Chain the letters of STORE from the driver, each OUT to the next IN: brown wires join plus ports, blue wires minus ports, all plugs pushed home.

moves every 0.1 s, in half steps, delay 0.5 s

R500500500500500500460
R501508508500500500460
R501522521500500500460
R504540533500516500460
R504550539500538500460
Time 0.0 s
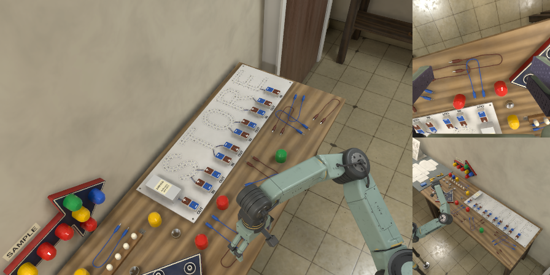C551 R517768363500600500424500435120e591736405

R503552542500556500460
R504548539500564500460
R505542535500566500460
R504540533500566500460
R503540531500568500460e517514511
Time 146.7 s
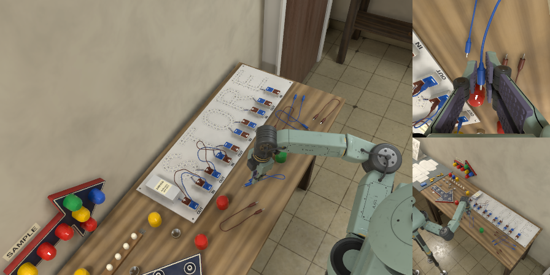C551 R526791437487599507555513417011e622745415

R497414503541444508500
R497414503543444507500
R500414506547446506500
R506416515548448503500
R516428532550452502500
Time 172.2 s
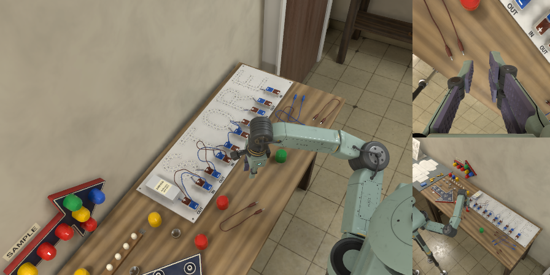C551 R522779430491599507478492597022e613747419

R503530490498498501500e506508500
hold
hold
hold
R500518500
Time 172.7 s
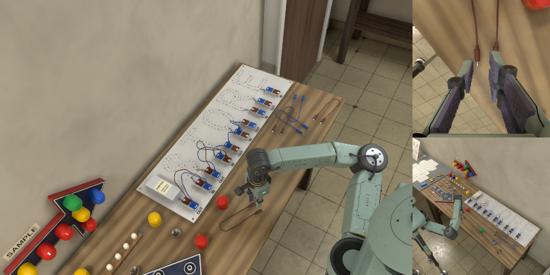C551 R525801414500600501455499589022e614752421

R499538498
R497550499500502500500
R497548499
R498536501
R500526500
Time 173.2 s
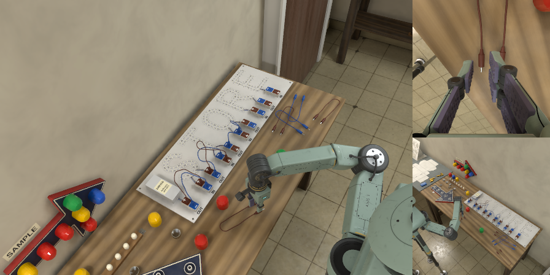C551 R526805413500600500454500589022e615753421

R499512498
hold
R500500500
R500500500500500500488
hold
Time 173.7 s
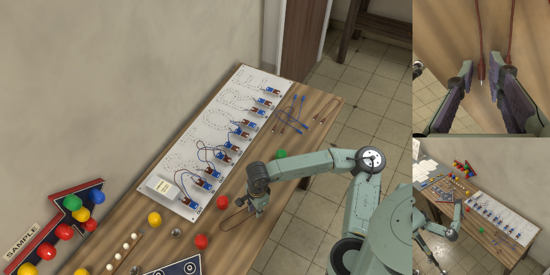C551 R525815413500600500455500589022e615758422

hold
hold
hold
hold
R501480502
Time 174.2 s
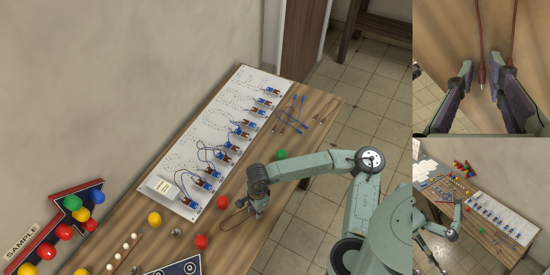C551 R525818413500600500455500589020e615759422

R499454503
R496422501
R494396502
R495382504
R493378505
R493376505501502502500
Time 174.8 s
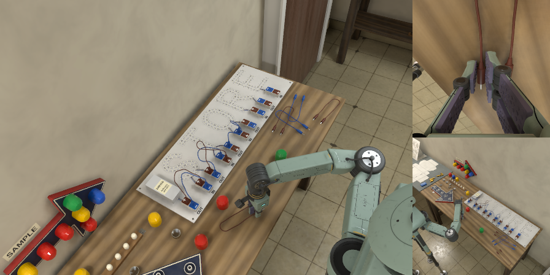C551 R525817413500600500455500589011e615758422

R493376505503508507500
R493380505508516514500
R493384505512524521500e504470483
R491384505515530529500e505488492
R493392509515534533500e507498497
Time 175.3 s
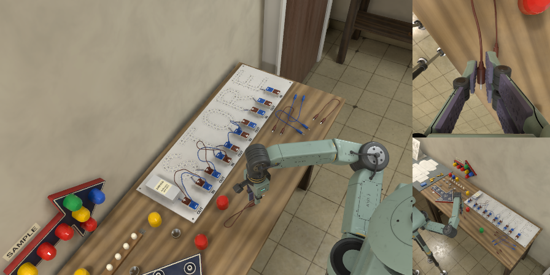C551 R524790414500600500455500589011e613746419

R500400523513536536500e518502496
R508408538510536539500
R519426561510536543500e559506476
R532446580509536546500e576526476
R540466590505532547500e573552485
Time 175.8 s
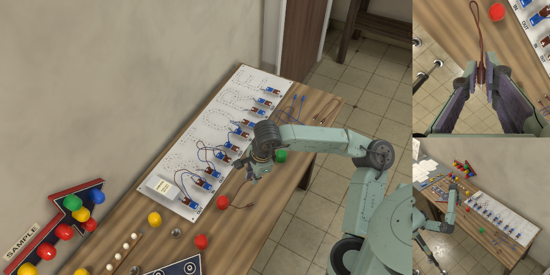C551 R522760415488599508468489594011e613736415

R542478593503532548500
R542486593502528546500
R544490594501526547500
R546496600499524548500
R546500600500522545500
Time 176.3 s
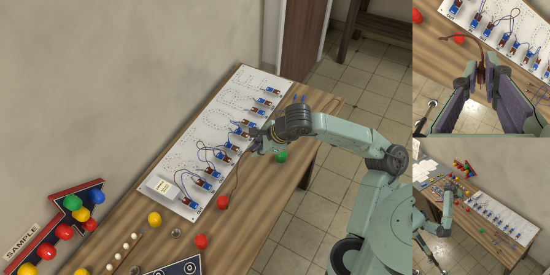C551 R525735427457586528510474596011e624738411

R545502592499516537500
R542502583497512531500
R530502562498508522500
R519504538500506511500
R509502518
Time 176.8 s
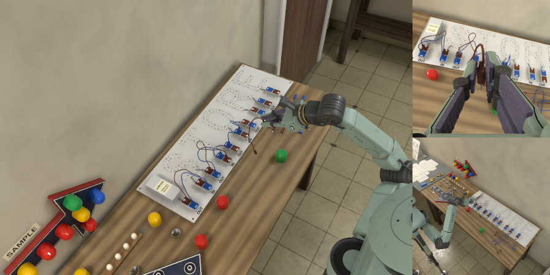C551 R537731453433561543544486589011e639759409

R502500506501502502500
R500498500
hold
hold
hold
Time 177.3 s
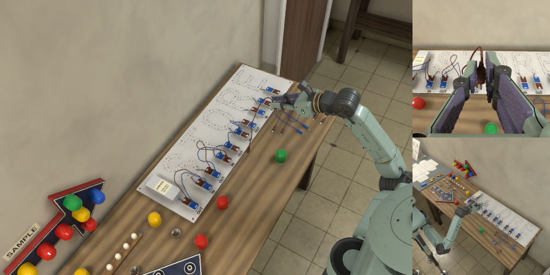C551 R546732471425544549554500584011e642774409

hold
hold
hold
hold
hold
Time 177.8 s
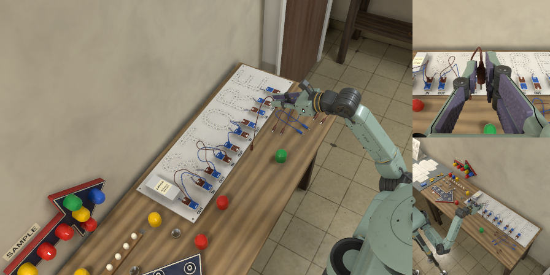C551 R547732473425543550555500583011e642774409

hold
hold
hold
hold
hold
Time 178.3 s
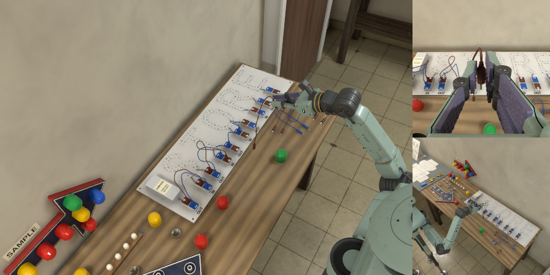C551 R547732473425543550555500583011e642774409

hold
hold
hold
hold
hold
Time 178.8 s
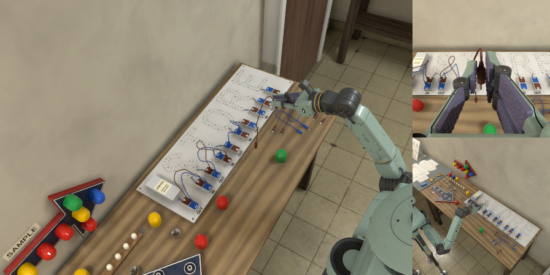C551 R547732473425543550555500583011e642774409

hold
hold
hold
hold
hold
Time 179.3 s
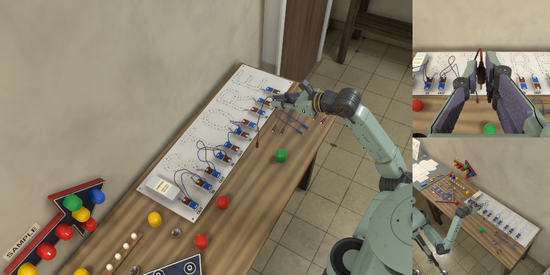C551 R547732473425543550555500583011e642774409

hold
hold
hold
hold
hold
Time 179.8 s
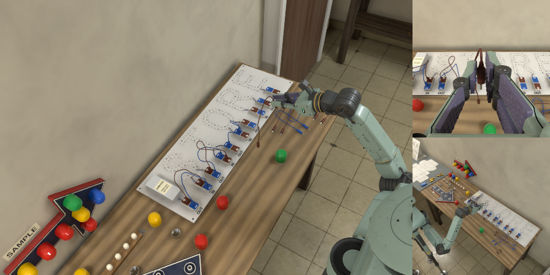C551 R547732473425543550555500583011e642774409

hold
hold
hold
hold
hold
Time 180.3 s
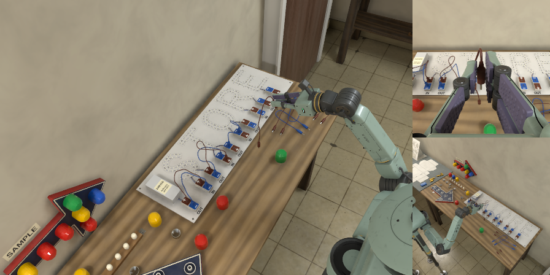C551 R547732473425543550555500583011e642774409

R500504500
R498522501
R498546501
R493578505
R488604509
R478616515
R467620521
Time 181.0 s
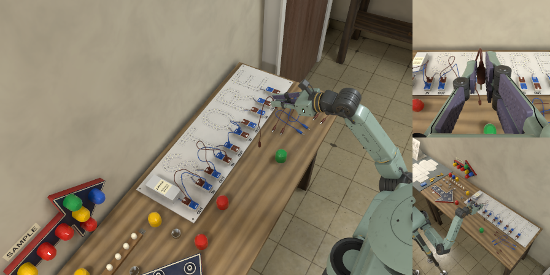C551 R547732473425543550555500583011e642774409

R455614528
R444610534
R436600539
R429594544
R419584546
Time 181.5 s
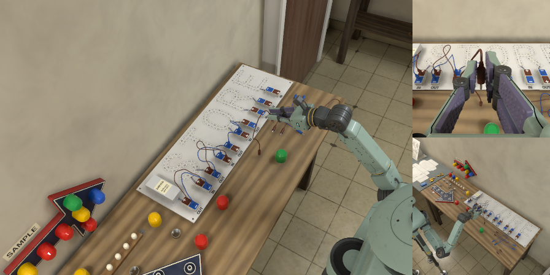C551 R544754475425543550555500583011e643791406

R414576543
R415572530
R429564510
R450548493
R472532487
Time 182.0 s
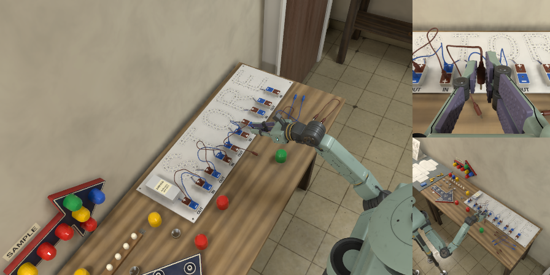C551 R528783484424543549555500584011e634806408

R490514491
hold
hold
R500500500
hold
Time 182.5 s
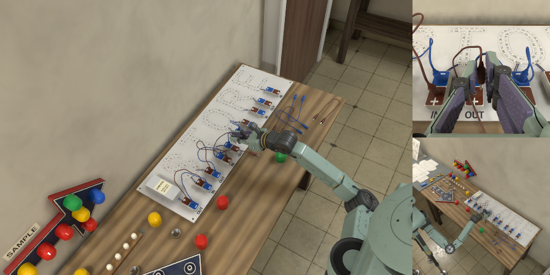C551 R509801489425543549555500584011e622814412

R500504500
R500510500
R500514500
R500514500
R502510499
R502506499
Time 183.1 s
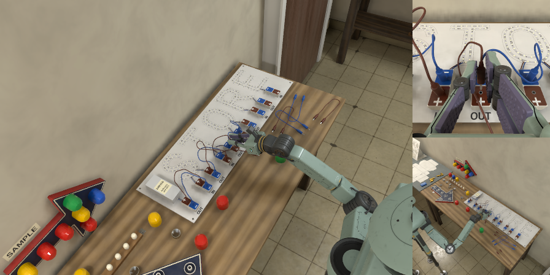C551 R507803488425543550555500583011e621815412

hold
R502504499
hold
hold
hold
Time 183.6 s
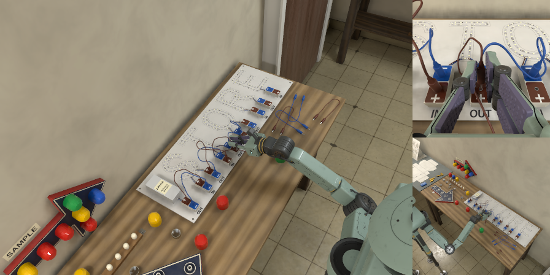C551 R507805488425543550555500583011e621817411

R503502497495500493500
R507500495490500485500
R507502495484498474500
R505502496476498464500
R500502500470500454500
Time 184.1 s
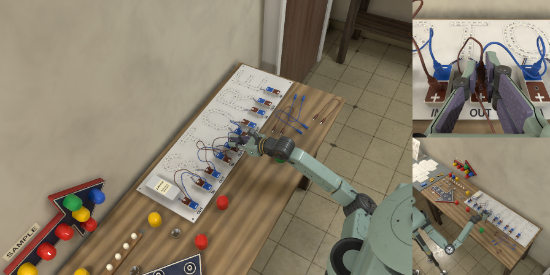C551 R508806488424543550555500583011e621817410

R496502501466502449500
R495502504466508449500
R495500504467514453500
R495500504475516462500
R496498501482512475494
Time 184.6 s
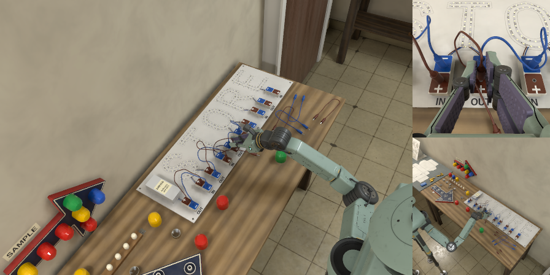C551 R509806487436564542555500584012e620806417

R500498500491506486494
R500498500498502494494
R502498499500500500500
hold
hold
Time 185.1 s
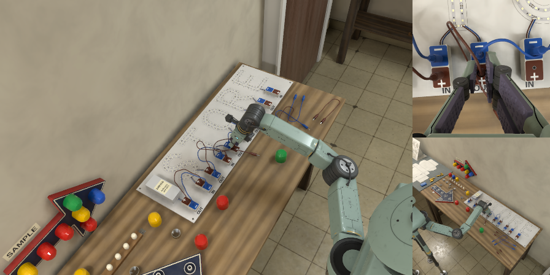C551 R507806488471593523562500578012e599779428

hold
hold
hold
hold
hold
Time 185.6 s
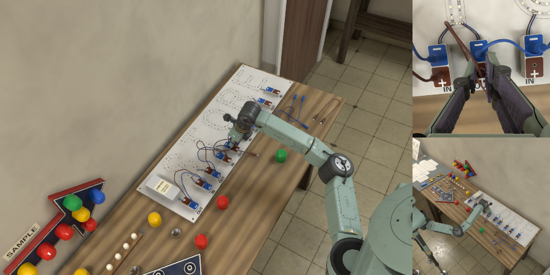C551 R507806488475595521563500577011e595776429

hold
hold
hold
hold
hold
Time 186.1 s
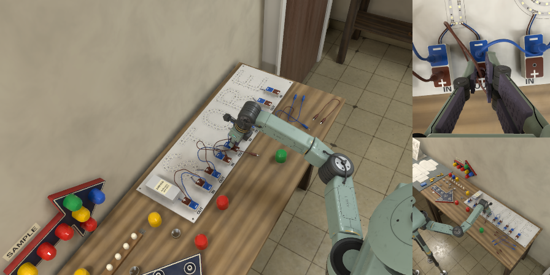C551 R507806488475594521563500577011e595776429

hold
hold
hold
R502500499505500502500
R501502497508500503500
